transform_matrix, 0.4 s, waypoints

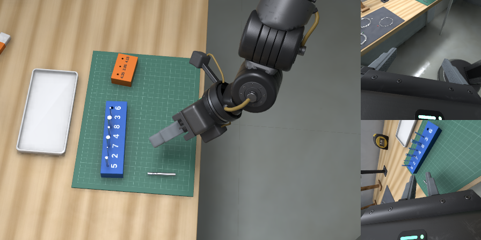R 440 -624 70, 61 -38 -70, -79 -18 -59, 24. L 530 80 189, -2 -83 -56, -96 17 -21, 110. Camera 765 -274 1015, -35 -33 -88, -75 66 5
right matrix: -0.098 -0.788 0.608 0.440 -0.907 -0.180 -0.380 -0.624 0.409 -0.589 -0.697 0.070; gripper: 0.024
left matrix: -0.264 -0.964 -0.024 0.530 -0.535 0.167 -0.829 0.080 0.803 -0.206 -0.559 0.189; gripper: 0.110

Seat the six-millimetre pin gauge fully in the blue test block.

right matrix: 0.348 -0.746 0.568 0.442 -0.603 -0.641 -0.474 -0.584 0.718 -0.178 -0.673 0.052
left matrix: -0.263 -0.964 -0.025 0.530 -0.534 0.167 -0.829 0.080 0.803 -0.205 -0.559 0.189
